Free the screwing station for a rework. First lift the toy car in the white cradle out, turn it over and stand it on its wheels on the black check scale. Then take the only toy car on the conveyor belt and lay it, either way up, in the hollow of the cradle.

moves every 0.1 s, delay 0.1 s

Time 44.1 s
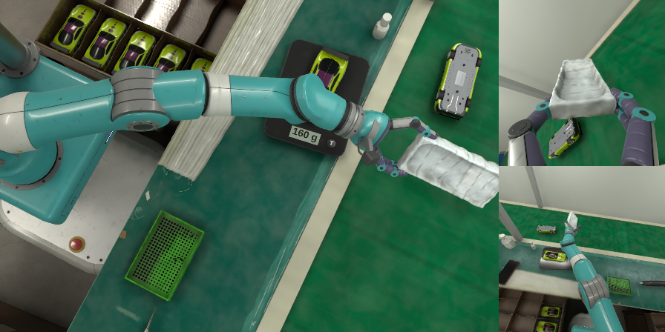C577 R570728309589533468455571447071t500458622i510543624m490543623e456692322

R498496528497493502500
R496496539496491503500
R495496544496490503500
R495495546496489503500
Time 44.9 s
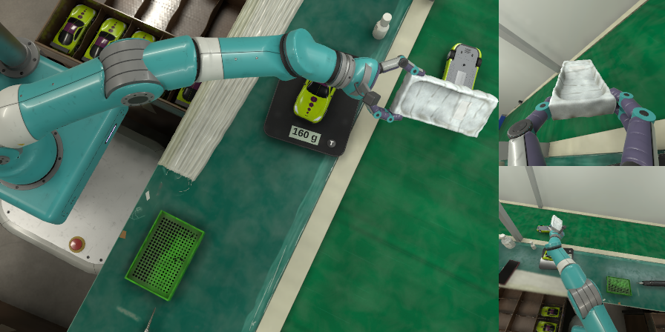C577 R567727341591539487464561429071t500458622i510543624m490543623e453688333

R496498543494490502500
R498505532490491500500
R499512519486493498500
R501517509484495497500
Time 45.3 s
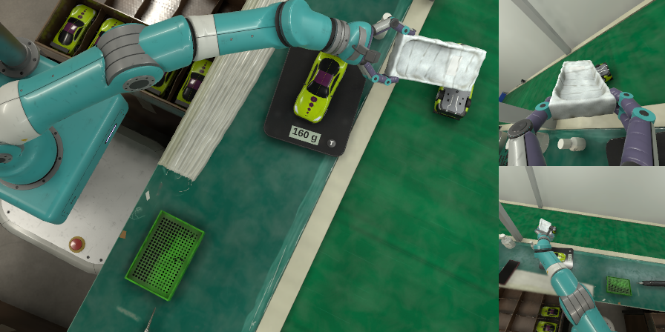C577 R565728356591541495472551419071t500457622i510543624m490543623e453692338

R501519505483496496500
R501517504484496496500
R500515504486497497500
R500514503489497498500
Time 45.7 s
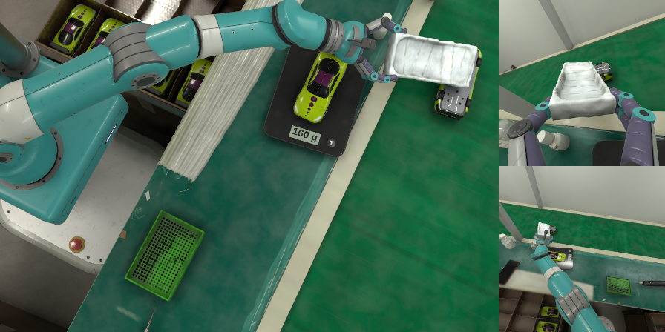C577 R565735358593536491479532408071t500457622i510543624m490543622e454697341

R500513502491498499500
R500511500494498499500
R500507497495499499500
R499504493
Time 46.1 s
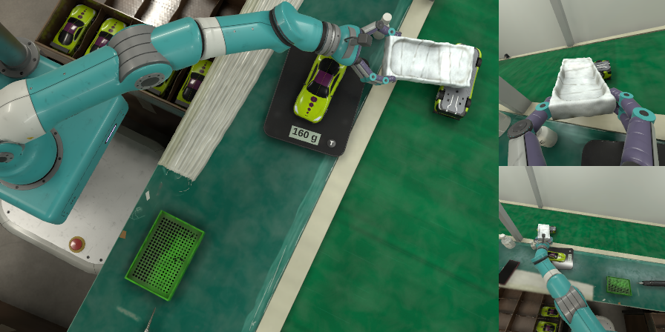C577 R565741359593534490482521404071t500457622i510543624m490543623e454700341

R499501490
R498499488
R497499488
R496500486i500472495m500470497
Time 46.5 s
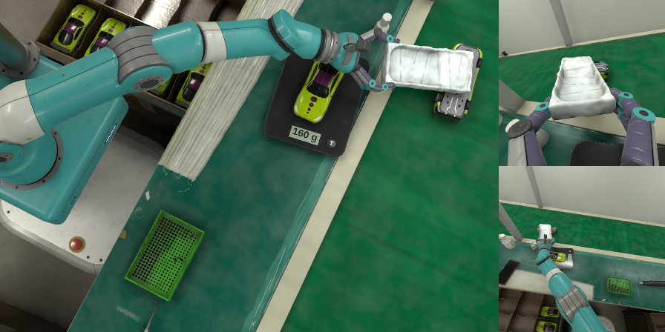C577 R565741355594534490483519403071t500457622i510542624m490543623e454697339

R495499484
R494499482
R494499482
R494499482
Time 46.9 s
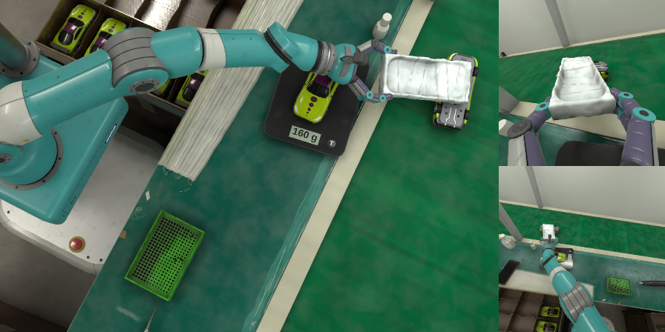C577 R563741349594534490483519403071t500457622i510542624m490543623e454692336

R495499482
R495500483
R495499485500501500500
R496499490
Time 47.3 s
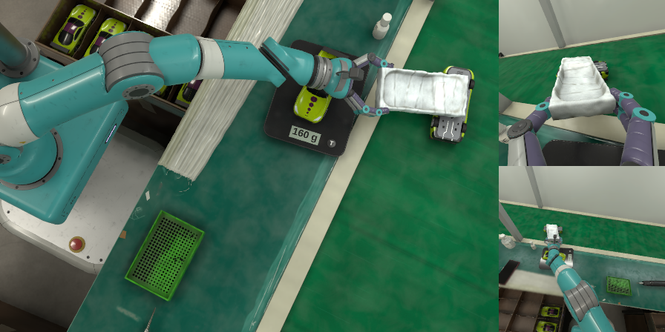C577 R561742342593534490483519403071t500457622i510542624m490543623e453688332

R498499495
hold
hold
R500499499500501500500
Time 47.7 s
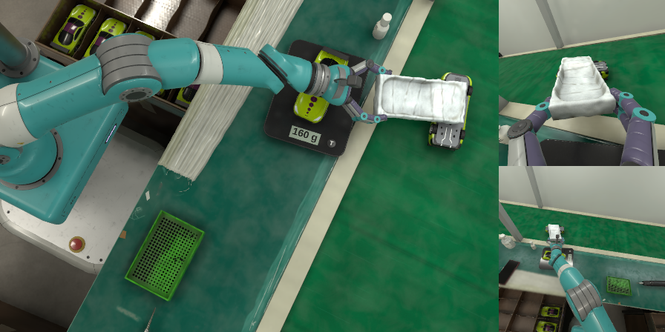C577 R560741340593534490483519403071t500457622i510542624m490543623e453687332

hold
hold
R496500490
R493500480
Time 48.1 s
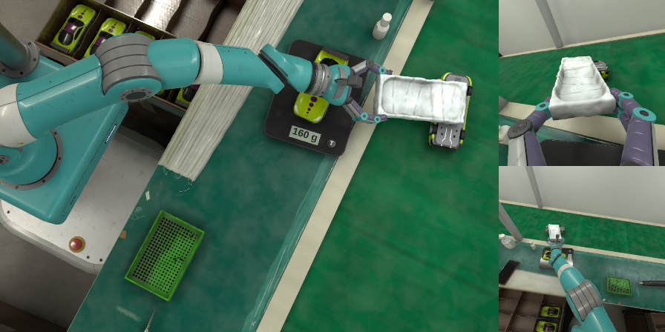C577 R560741339593535490483519403071t500457622i510542624m490542623e453687331

R492499474
R493499474
R492500474
R492499474
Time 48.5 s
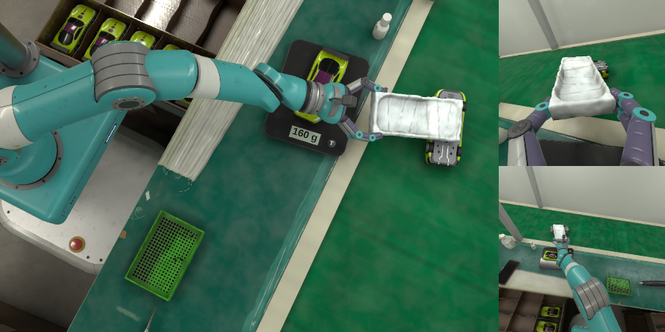C577 R557742328593535490483519403071t500457622i510542624m490542623e452682326

R492499475
R492499474
R492499474
R492499474
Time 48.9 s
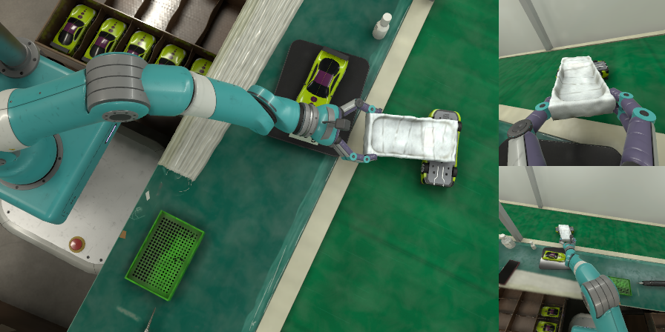C577 R554741318593535490483519403071t500457622i510542624m490542623e451679320

R493499474
R492500474
R492499475
R492499475
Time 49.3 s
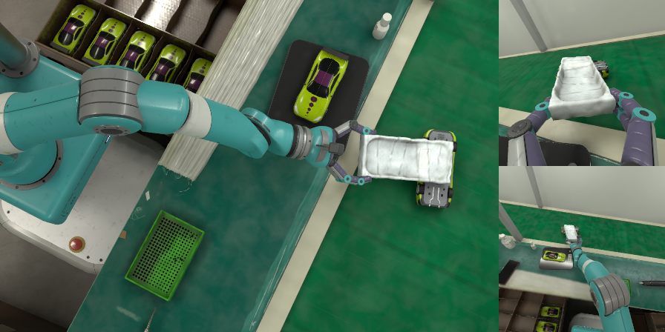C577 R551741308593535490483520403071t500457622i510542624m490542623e449677314

R493499475500502500500
R493499477500504500500
R495499486500508499500
R497499495500513499500
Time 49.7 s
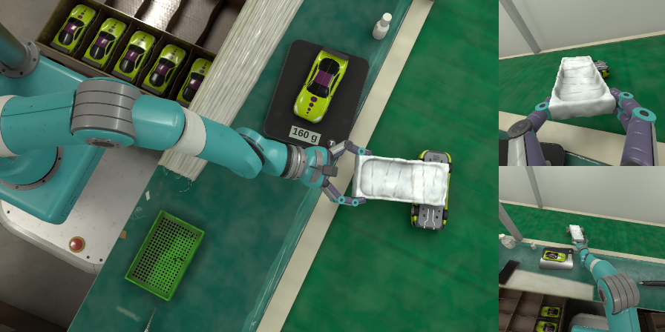C577 R548741299593535486478520404071t500457622i510542623m490543623e448675311

R499499502500518500500
R499499503500520500500
R499500504500521500500
R499500504500521500500
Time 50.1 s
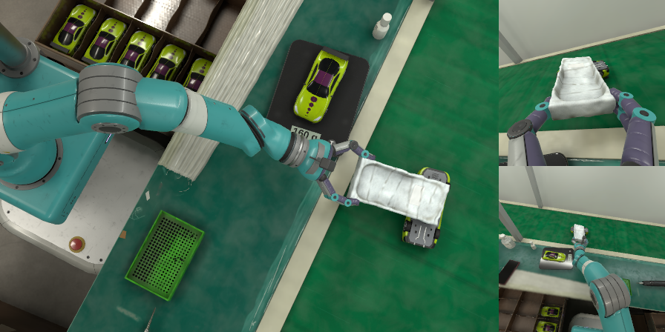C577 R548741300586535463455520413071t500457622i510542624m490542623e450677318

R499500504500521500500
R498500503500521500500
R499500503500521500500
R499500503500521499500
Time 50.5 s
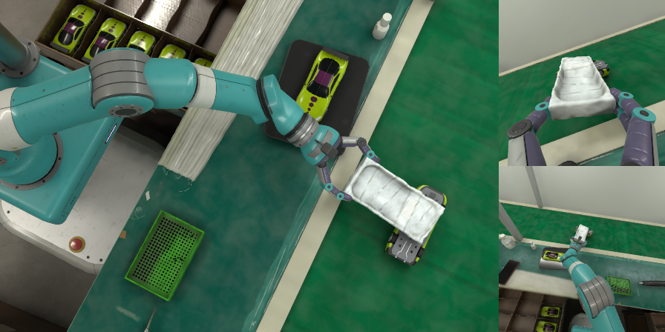C577 R548741301572535440432519429071t500457622i510542624m490542623e453684326

R500500503500520499500
R499499503500520500500
R496500503500519500500
R491500501500517500500
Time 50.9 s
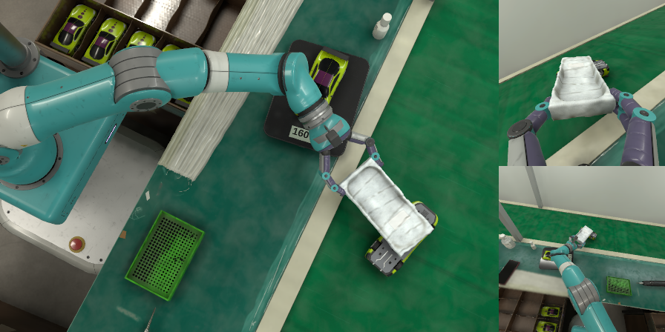C577 R547741301553535423415519450071t500457622i510542623m490542623e457698331

R486499500500514499500
R482499498499512499500
R483499498499510500500
R487499499499508500500
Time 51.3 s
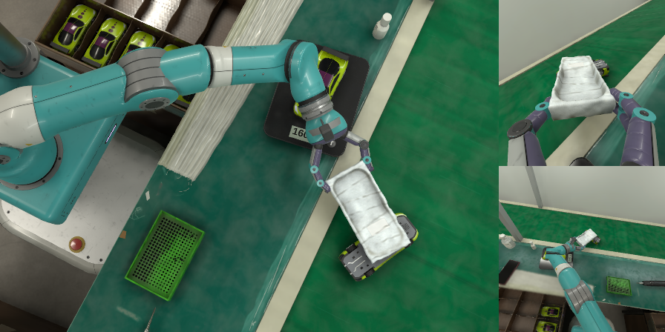C577 R541742301540535415408519465071t500457622i510542623m490542623e457702333

R492499499500505500500
R495499499500503500500
hold
hold
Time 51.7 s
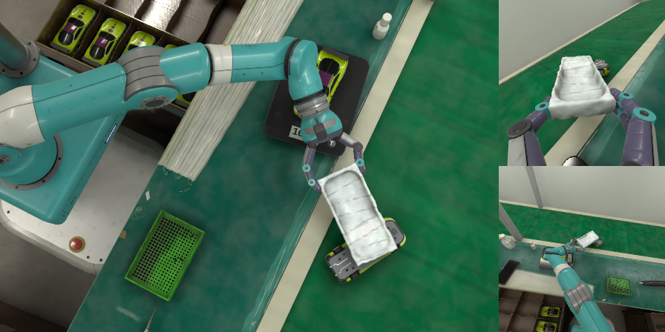C577 R538741301536535414407519469071t500457622i510542623m490542623e457702334

hold
hold
hold
R498499500
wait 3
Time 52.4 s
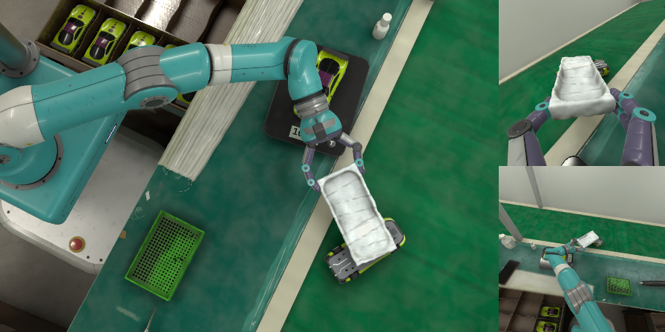C577 R538741301536535414407519469071t500457622i510542623m490542623e457701334

R498497499502502495500
R498494499505502490500
R498492498507502486500
R498491498508503484500
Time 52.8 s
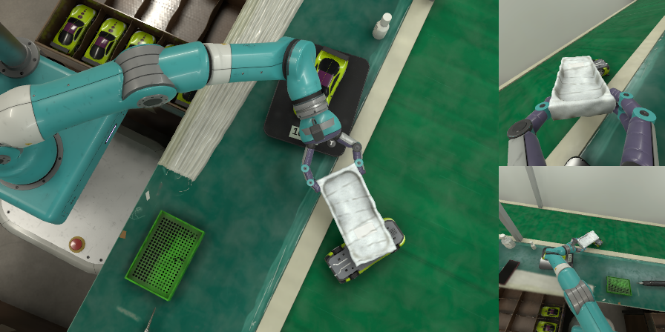C577 R538740300538536415409529471071t500457622i510542623m490543623e456696333

R497490498509503483500
R496489498508503482500
R494487498507502482500
R495486498507502482500
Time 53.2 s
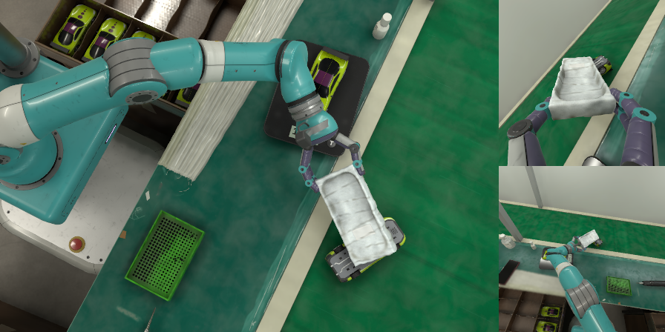C577 R537736300544536418418553480071t500457622i510542623m490543623e453688332

R495481497507502484500
R497476497506502488500
R502469495504499494500
R511468492502495498500
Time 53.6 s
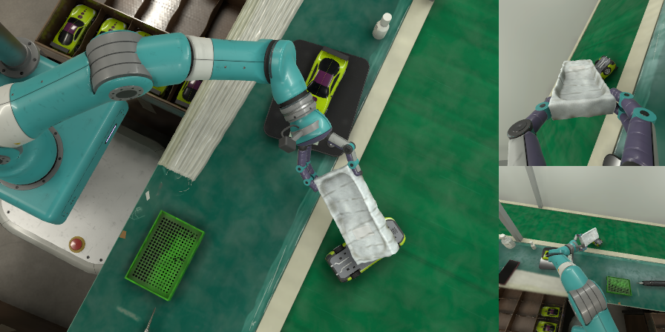C577 R535728299549535420430570488071t500457622i510543623m490543623e449679330

R523477484500489500500
R533490478500484500500
R536498475500480500500
R534499476500479500500
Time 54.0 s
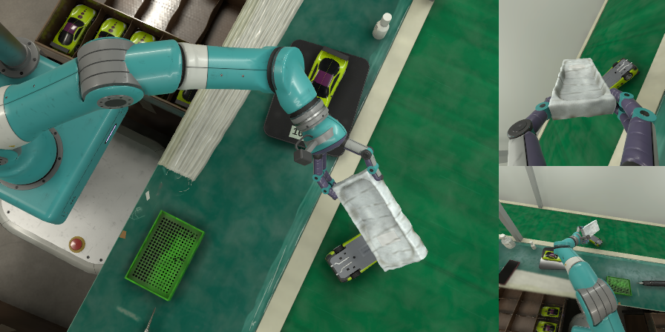C577 R546721292561537430432570478071t500457622i510543623m490543623e450678322

R530499477500479500500
R526500478500479500500
R521500479500479500500
R517499479500479500500
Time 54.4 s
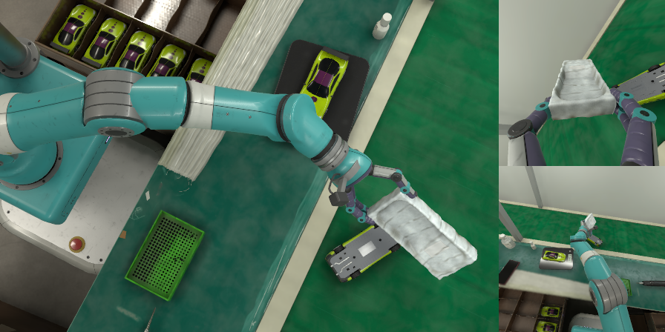C577 R558722283578539451440570460071t500457622i510543623m490543623e451680312

R513499480500480499500
R509500481500480499500
R504501482500479500500
R501501482499479500500
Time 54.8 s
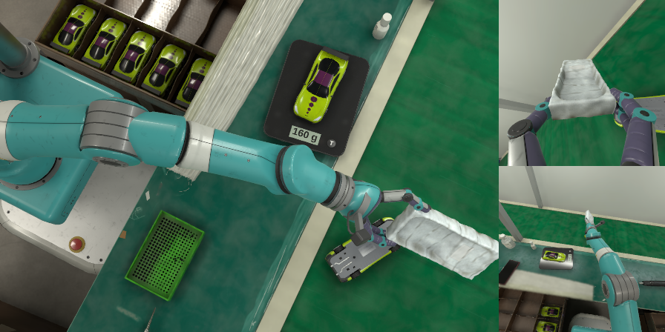C577 R563722276588539475453570446071t500457622i510543623m490543623e450681301

R496500483499479499500
R492499484499479498500
R486500484500480498500
R482502484500480499500
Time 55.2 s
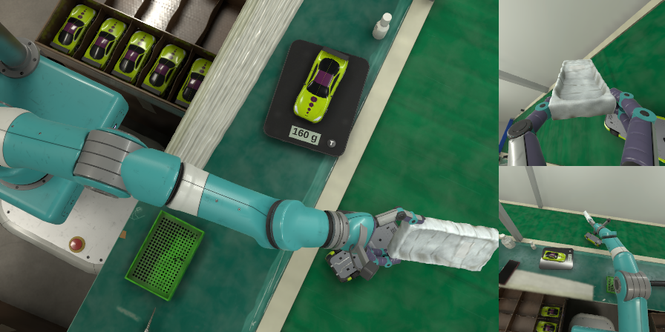C577 R560723270592540500471569434071t500457622i510543623m490543623e448683290

R476501485500479499500
R471502485500479499500
R467502486501479499500
R463502486501480499500
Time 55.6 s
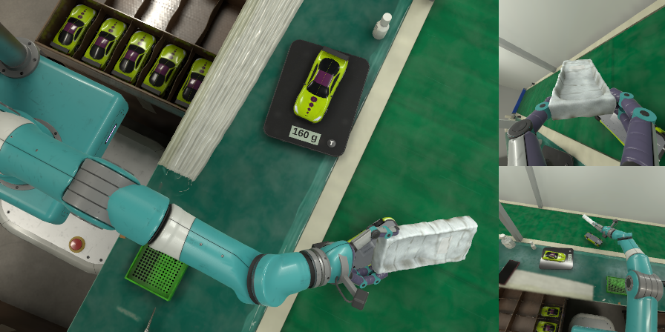C577 R550724264588539526490569428071t500457622i510543623m490543623e444685280

R458502486501480499500
R454501487501479499500
R450502487501479500500
R447503487501479500500
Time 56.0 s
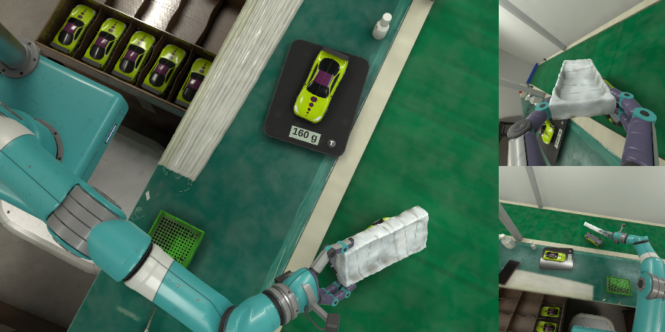C577 R533725259578539550511569428071t500457622i510543623m490543623e438687271

R445502487501480499500
R444502487501481499500
R444502488501481500500
R444502489502482500500
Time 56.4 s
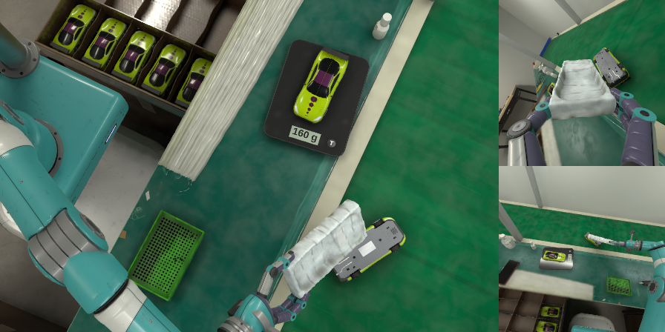C577 R510726254562539568529569433071t500457622i510543623m490543623e431689263

R444502489502483500500
R445502489501483499500
R451509490499483498500
R461518491497484497500
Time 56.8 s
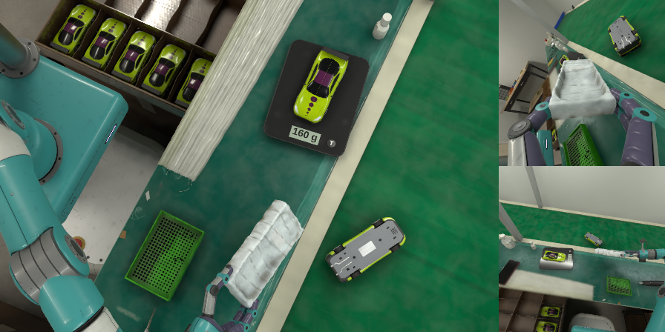C577 R487727249545540580544568442071t500457622i510543623m490543623e425692257

R480527494494486494500
R496531497491489491500
R503527497490492487500
R503519495491494484500
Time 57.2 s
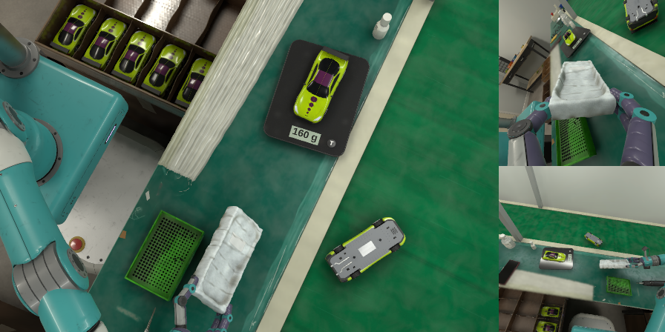C577 R480738247534545582560557444071t500457622i510543623m490543623e425700254

R501513494492495482500
R502511494493495482500
R502509493493496483500
R502510493493496483500
